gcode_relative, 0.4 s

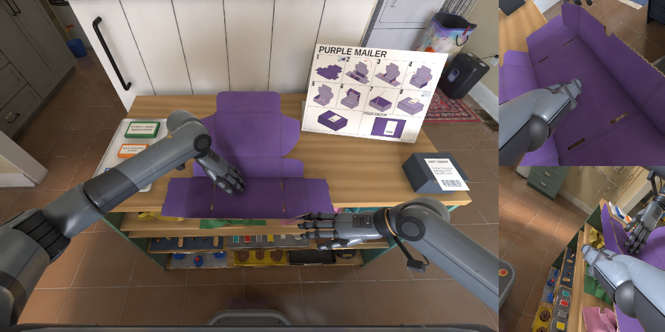R 329 -240 853, 0 2 -100, 27 96 2, 28, tips 58 103 74, 33 143 96, 6 153 102, -22 144 97. L 500 123 870, -9 34 -94, -3 94 34, 28, tips 58 -103 74, 33 -143 96, 6 -153 101, -22 -144 97. Base. Head 0 53. Camera 122 -1 1465, 61 0 -79, 0 -100 0

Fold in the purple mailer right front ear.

T1 G91 G1 X53.4 Y12.0 Z28.9 A-6.0 B1.6 C1.2 S27.9
T2 G91 G1 X0.0 Y0.0 Z0.0 A0.0 B0.0 C0.0 S13.9
T2 M100 (middle) 0.0 -0.9 -0.6
